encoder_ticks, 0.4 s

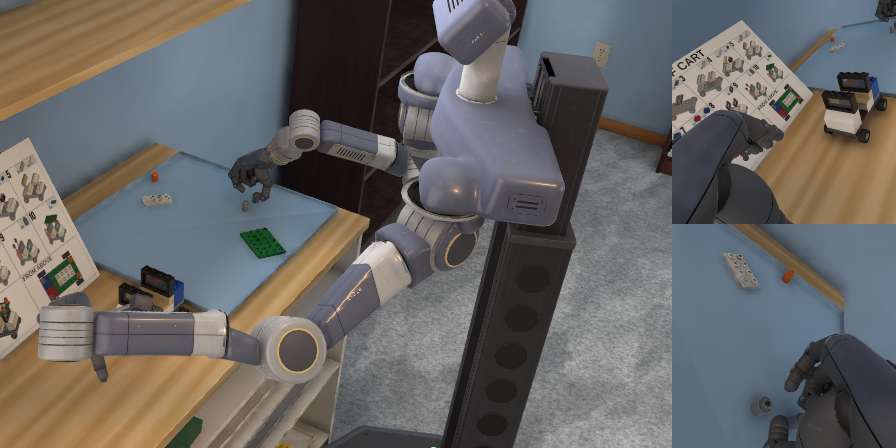R joints 94 42 -93 114 18 -78 44, 430 -370 38, 2 -1 -100, 86 -50 2, 13, tips 17 27 107, 17 67 108, 7 43 74, -10 40 66, -22 39 59. L joints 42 73 -38 33 90 -101 -67, 583 336 170, -11 -33 -94, -50 83 -24, 96, tips 15 12 123, 21 -106 124, 4 -106 125, -13 -107 122, -28 -104 102. Torso joints 488. Base. Camera 258 1388 1098, -1 -85 -53, -99 -5 11
3119,2523,995,3348,2248,1161,2545,13,17,27,107,17,67,108,7,43,74,-10,40,66,-22,39,59,2521,2884,1620,2419,3075,897,1282,96,15,12,123,21,-106,124,4,-106,125,-13,-107,122,-28,-104,102,488,0,0,2048

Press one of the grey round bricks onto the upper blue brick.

3122,2499,961,3332,2204,1183,2557,13,17,27,107,17,67,108,7,43,74,-10,40,67,-21,39,59,2521,2884,1620,2419,3075,897,1282,96,15,12,123,21,-106,124,4,-106,125,-13,-107,122,-28,-104,102,488,0,0,2048
